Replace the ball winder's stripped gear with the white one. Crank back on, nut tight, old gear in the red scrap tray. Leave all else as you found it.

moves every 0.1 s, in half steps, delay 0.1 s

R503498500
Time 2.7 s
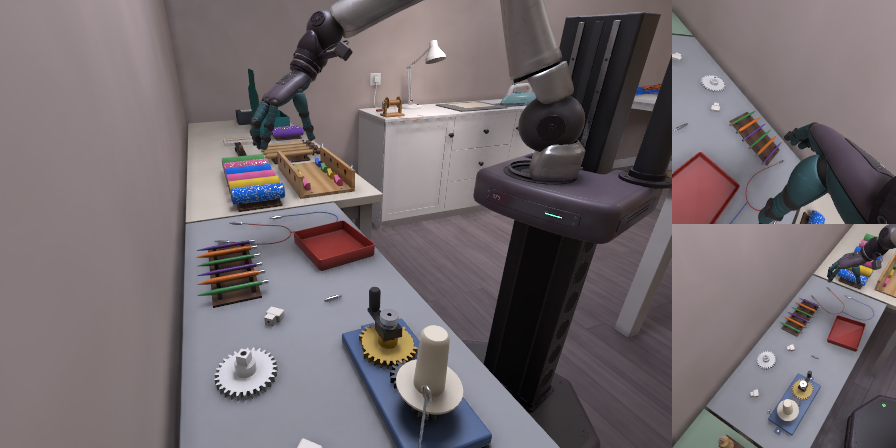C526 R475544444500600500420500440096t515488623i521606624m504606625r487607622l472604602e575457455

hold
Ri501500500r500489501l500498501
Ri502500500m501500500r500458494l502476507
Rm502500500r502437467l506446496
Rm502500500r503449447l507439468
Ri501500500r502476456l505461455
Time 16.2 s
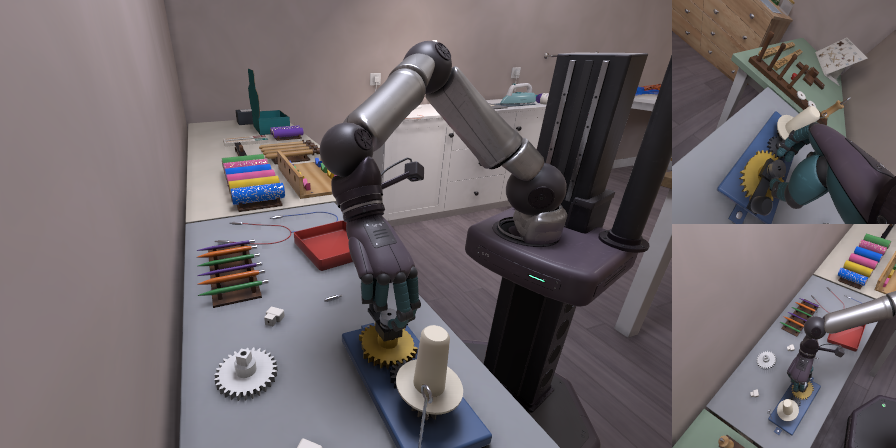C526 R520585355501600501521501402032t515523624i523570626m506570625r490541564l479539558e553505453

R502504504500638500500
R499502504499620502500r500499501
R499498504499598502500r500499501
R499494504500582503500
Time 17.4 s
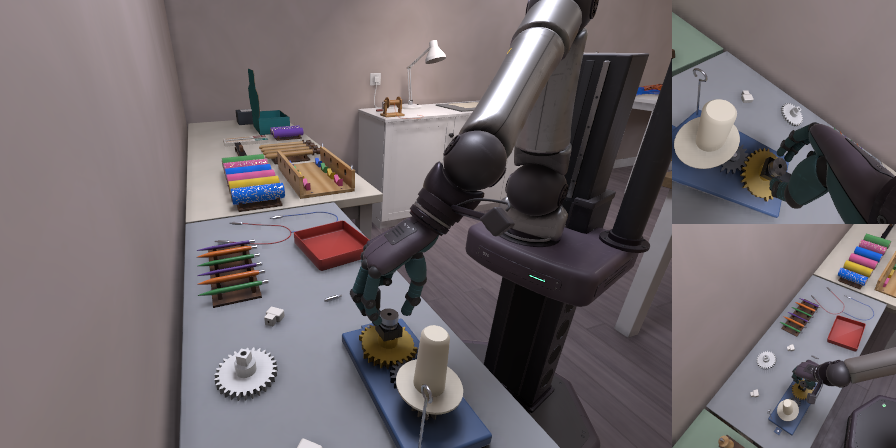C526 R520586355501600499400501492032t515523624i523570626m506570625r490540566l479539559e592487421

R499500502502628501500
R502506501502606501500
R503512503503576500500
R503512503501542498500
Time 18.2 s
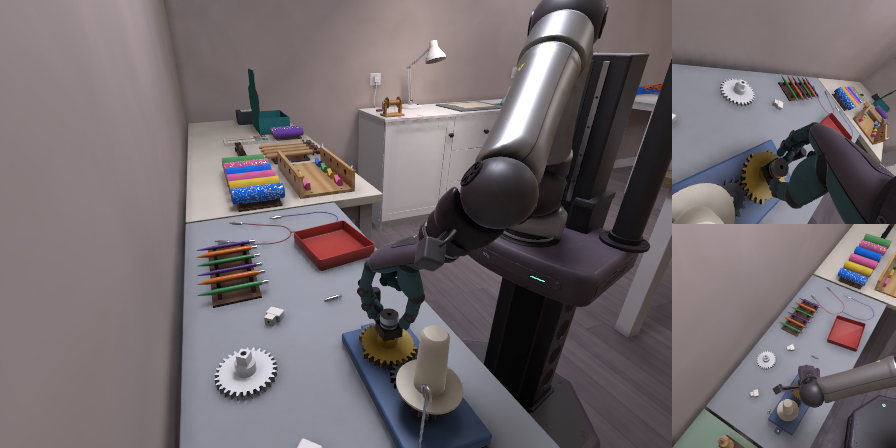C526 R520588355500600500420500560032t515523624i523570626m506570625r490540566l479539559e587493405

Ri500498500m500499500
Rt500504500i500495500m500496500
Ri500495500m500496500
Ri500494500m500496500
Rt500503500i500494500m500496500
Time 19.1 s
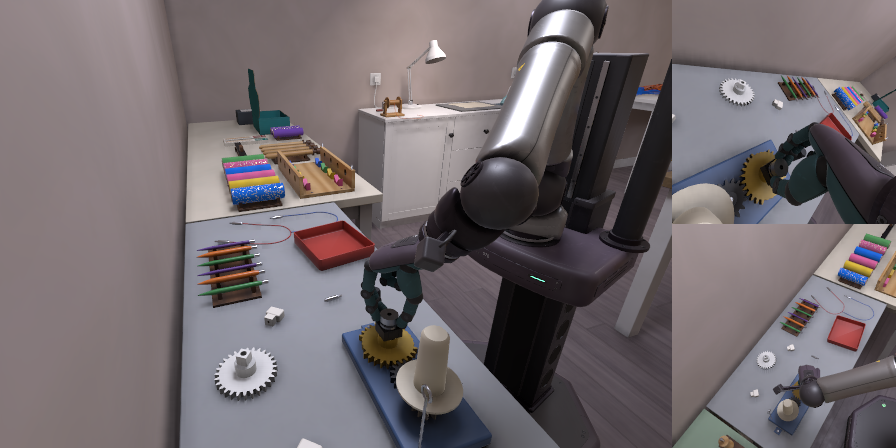C526 R520588355500600500420500560022t515526624i524563625m506562625r490540566l479539559e587493405

Rt500506499i500495499m500499499
Rt501512498i499492499m500496498r500500497l500501498
Rt501517496i498490498m500494497l501500497
Rt501513497i498492498r500500497l501501497
R500498500500472500500i499491497r500500497l501501497
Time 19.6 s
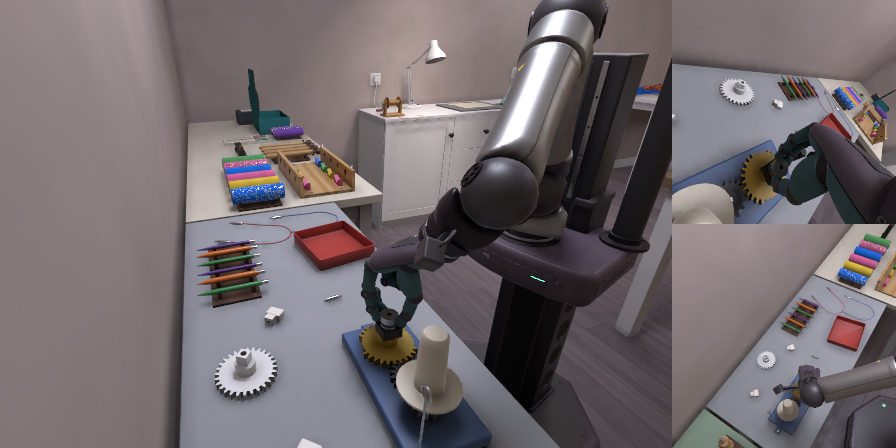C526 R520588355500600500420500560018t515528624i524562626m507561625r490540564l479539557e587493405

R499498502500428500500t502513497i499491497m499494497r500500497
R500498503500390500500t502514496r500500497l500500498
R502498501498372499500t502516495i498491497m499493497r500500497l500500498
R502498501499376502500m500494497l500500498
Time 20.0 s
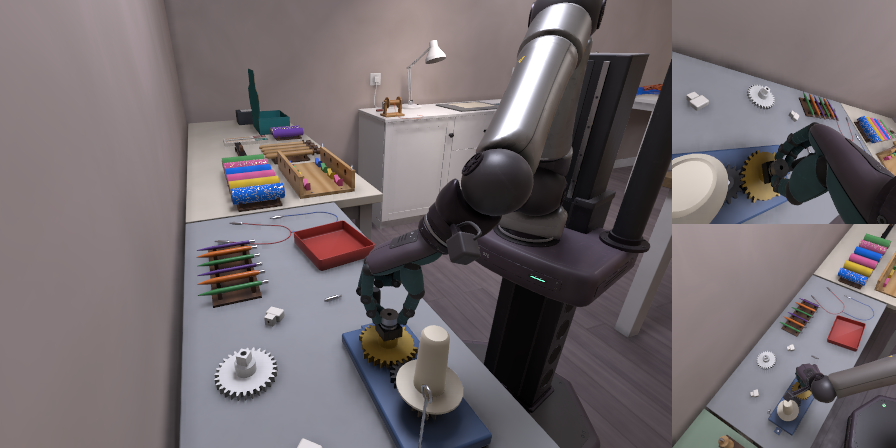C526 R520588355501600500401501513018t515528624i524562626m506560625r490540560l479540554e591489416

R503498503499392502500i498490497r500501497l500501498
R503498503499406502500
R503498503499416502500
R502498501499420502500t501514496i498488496r500501499l500501499
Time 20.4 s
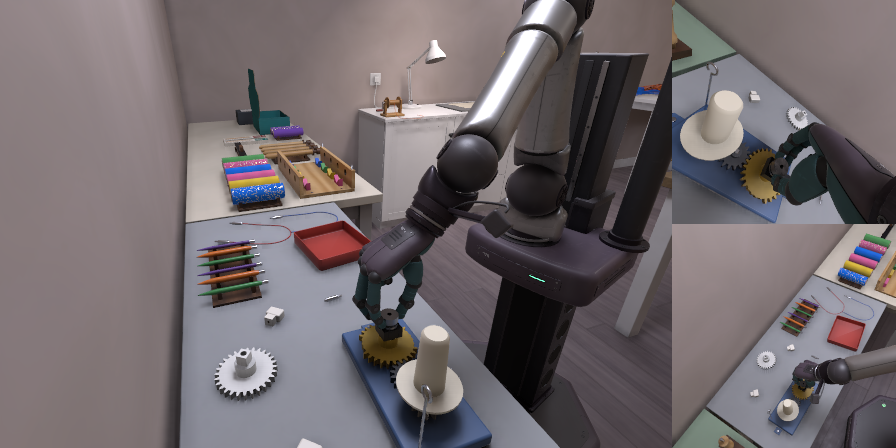C526 R520588355501600500411501454018t515529624i524563626m506561625r490541557l478541552e591487426

R503500503500424500500
R500500503500426500500
R503500503498422499500r499501499e412524580
R503500503498416499500
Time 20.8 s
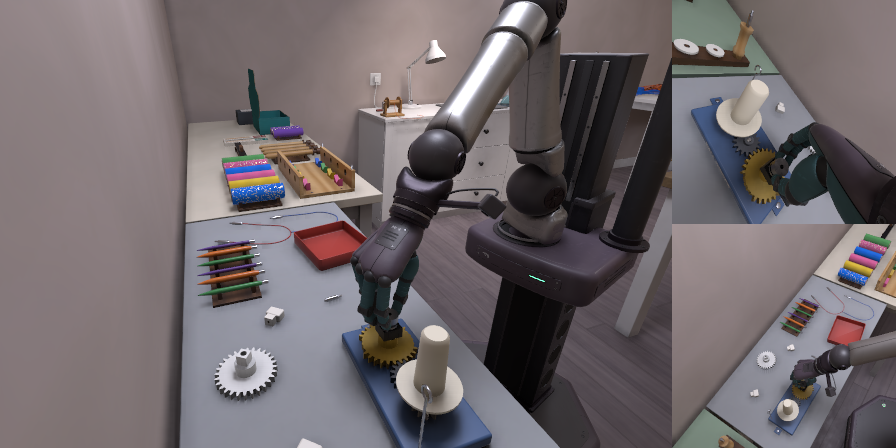C526 R520588355499600501440501420018t515529624i523563626m506561625r490542556l478542551e582488435

R503498503498410496500
R503498503498398496500
R503498503498382496500
R503498505497370497500
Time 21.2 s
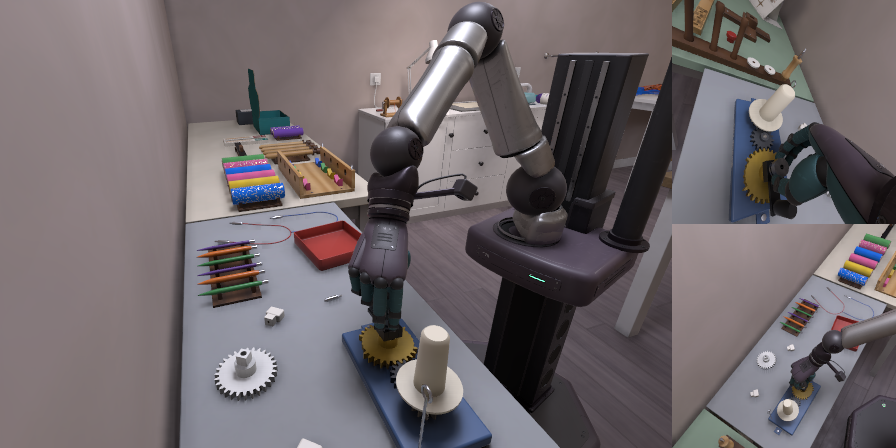C526 R520588354500600501484501401018t515529624i523562626m506561625r490543556l478542551e567495447

R503498505498364499500
R503498505498364499500
R502498504501362498500
R502500504501362498500
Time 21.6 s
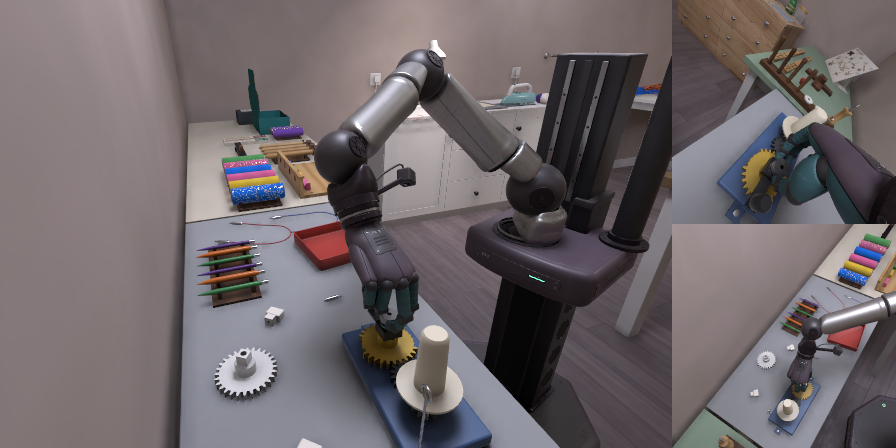C526 R520588354499600500567501426018t514529624i523562626m506561625r490543556l478542551e539519449

R502500504501364498500
R500500506501364498500
R500500506501366498500e476558381
R500498506503396500500
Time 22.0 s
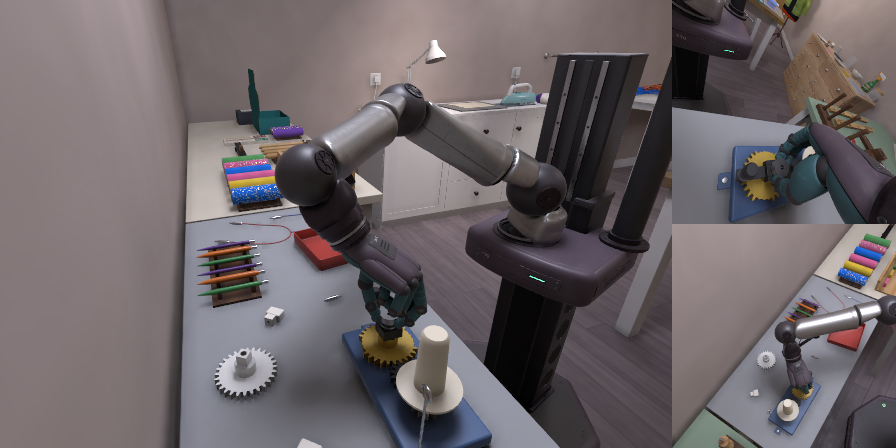C526 R520588354499600499600500497018t514529624i523562626m506561625r490543556l478542551e531531431

R500498506503440500500
hold
Rt504515496m500494498
hold
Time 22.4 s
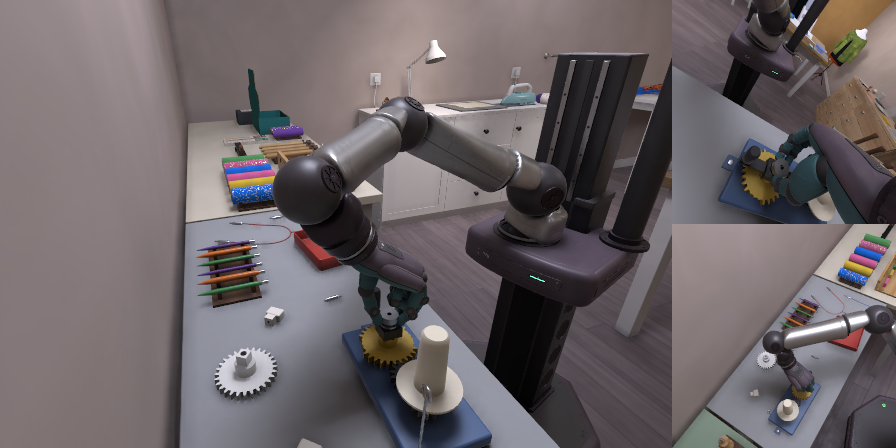C526 R520588355500600500597500523018t514529624i523562626m506561625r490543556l478542551e531533424

R499498504500500500500
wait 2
R500500506500504500500t502510498i499492498m500496499
R500498506500508500500t500502500i500498500m500499500
R499492504500522500500t500499500i500502500m500502500
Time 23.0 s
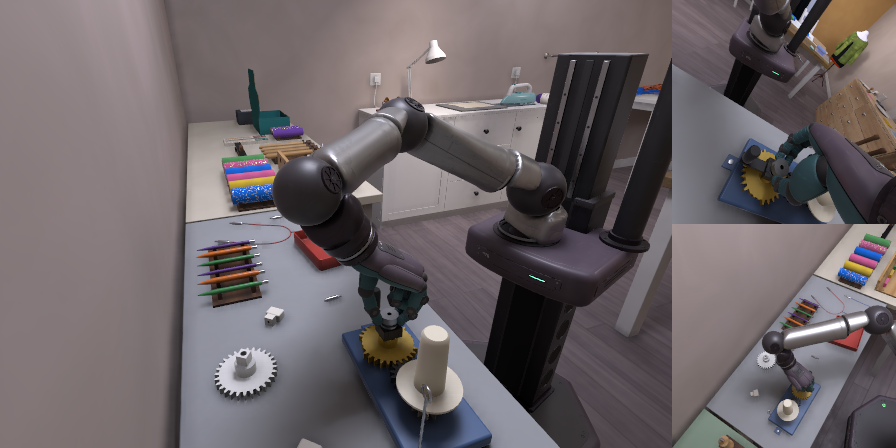C526 R520588355500600500597500523018t514528624i523562626m506561625r490543556l478542551e531533424

R500486503500540500500t500497500i500504500m500504500
R500486503499574502500t501494499i500508499m500508499r500500501l500500501
R502490501499606502500t501494500i500507499m500507499r500500503l500498504e513462593
R502494501500630500500t501498500i500504500m500505500r500499503l500499503e525448614
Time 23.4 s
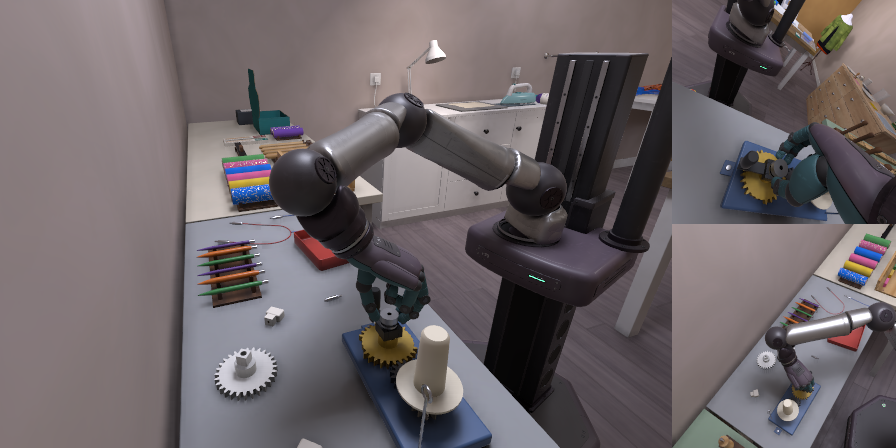C526 R520586355499600500600501496029t514524624i523568625m506568625r490542557l478542551e532529433

R502496501498640499500r500498506l501498505
R502496501498642499500r500499504l500500503
R502498501498642499500m500499500r500500504l500501503
R502498501498644499500r500500502l501500502
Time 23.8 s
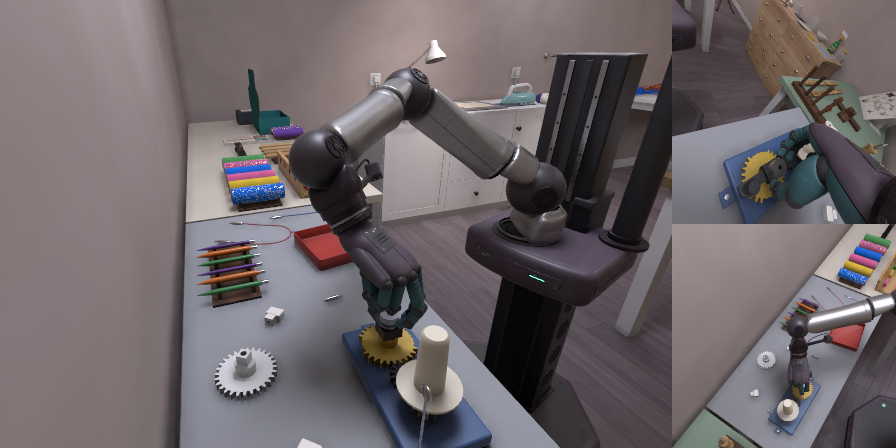C526 R520586355499600501567501426033t515523624i523570626m506571625r490541562l478540557e541516450

R502500501497644500500r500500502l501500501
R503500503497644500500r500500502
R503502503499640502500r500500502l500499501
R500498503499622502500
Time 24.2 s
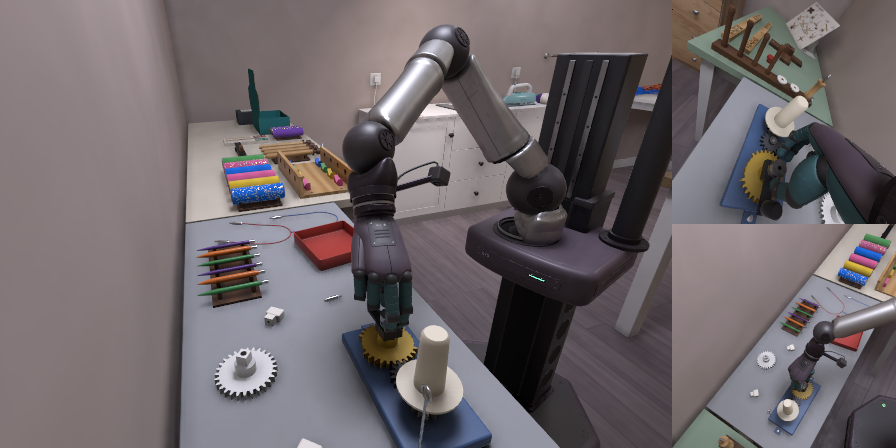C526 R520586355501600502491502400032t515523624i523570626m506570625r490541565l478540558e565496448

R500494503497600503500r500499501
R497492503496584502500l501500501
R500494503496578502500
R502494501497576503500
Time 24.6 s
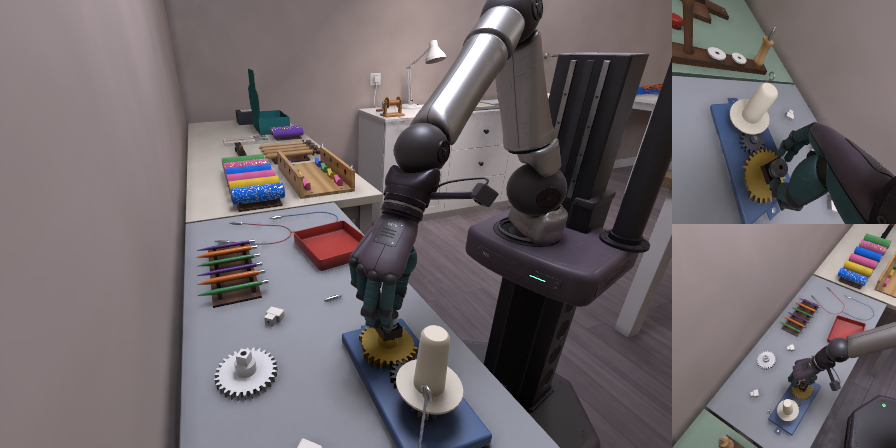C526 R520586355502600501437502423032t515523624i523570626m506570625r490540566l479539559e584487434

R502494501499576502500
R502494501499576502500
R500496503499584502500
R499498502500600503500e503510447
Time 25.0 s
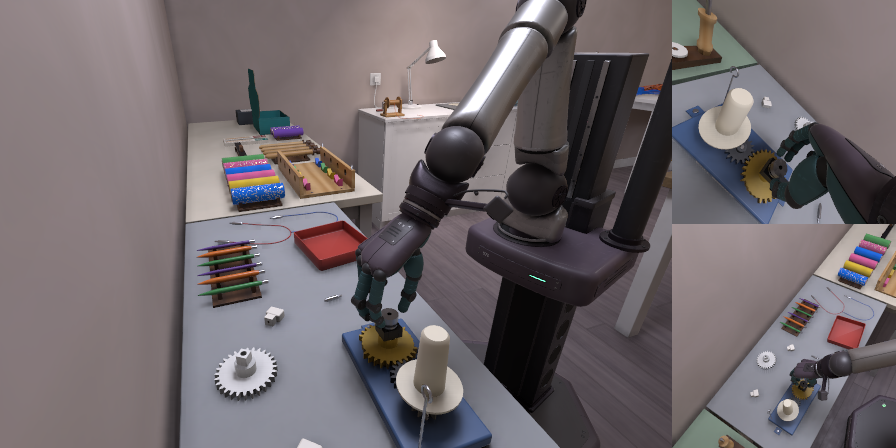C526 R520586355502600500412501452032t515523624i523570626m506570625r490540566l479539560e591486427

R499498502502614501500
R499498502502628501500
R502500501502626501500
R504508501502604501500
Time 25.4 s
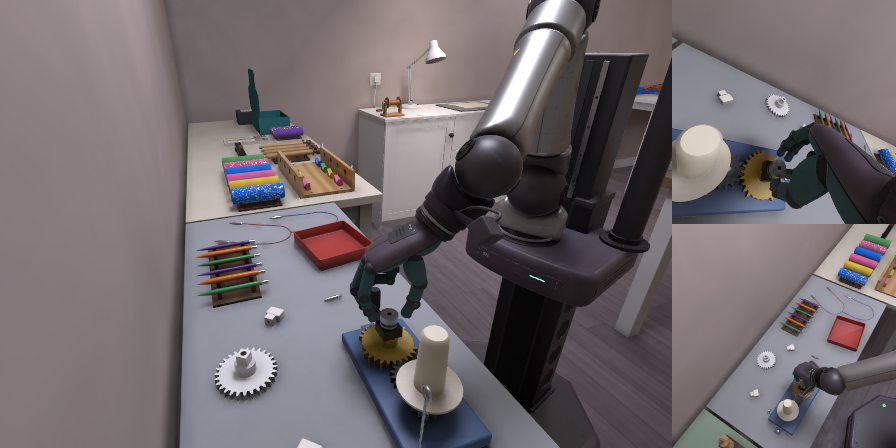C526 R520586355501600499403501523032t515523624i523570626m506570625r490540566l479539560e590490413

R504512501502572501500
R503512503500538500500
hold
hold
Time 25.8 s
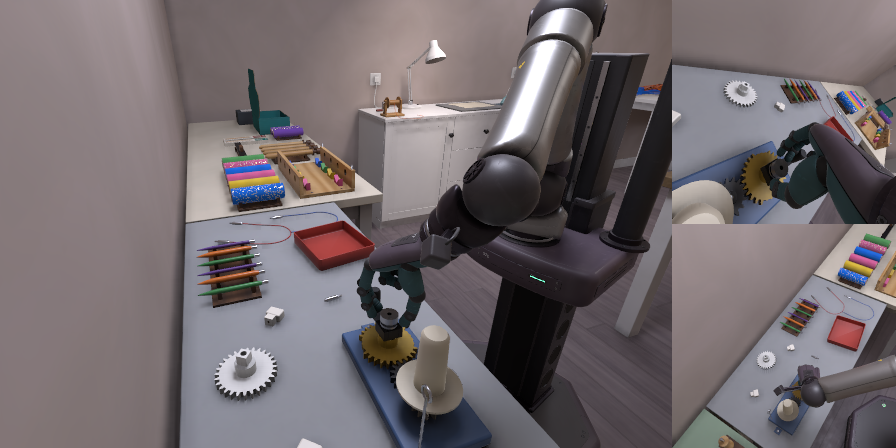C526 R520587355499600500419500559032t515523624i523570626m506570625r490540566l479539560e587493406

hold
Rt500501500i500497500m500498500
Rt500504500i500494499m500495500
Ri500494499
Rt500504500i500495500m500495500
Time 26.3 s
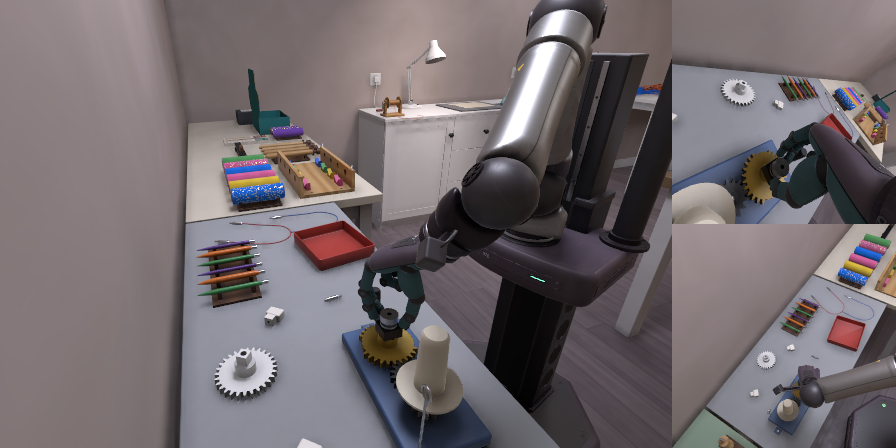C526 R520588355500600500420500560027t515525624i523566625m506567625r490540566l479539560e587493406

Rt500503500i500497500m500495500
Rt500503500i500496500m500495500
Rt501500500i500499500m500499500
Rt501507498i500497499m500498498r500500498l500500499
R502498501t501514496i499494498m500495497r500500497l500500497
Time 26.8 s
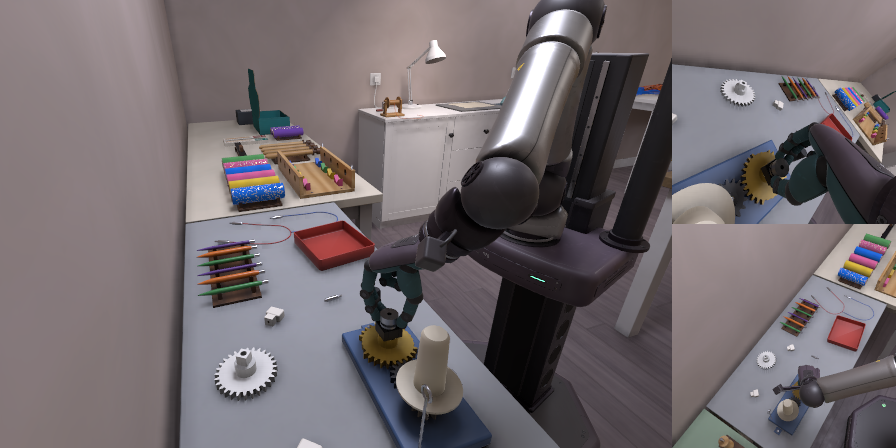C526 R520587355500600500420500560021t515527624i524563625m506563625r490540566l479539559e587493406

Rt501517495i499492497m500493496
Rt501515496m500493497r500500497l501500497
R500498503500470500500t502515496i499492498m499492497r500500497
R500498503500426500500l501501498
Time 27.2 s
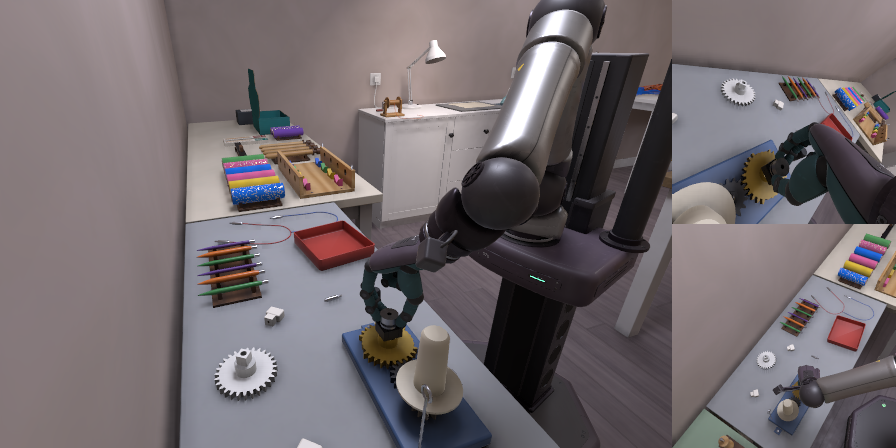C526 R520588355500600500418500557019t515529624i524563625m506563624r490540562l479539556e587493406

R500496503500388500500r500500497l500501498
R500498503500370500500
R502498501499376502500r500501497l500500498
R502498501499392502500t500515496m500494498r500501497l500501498
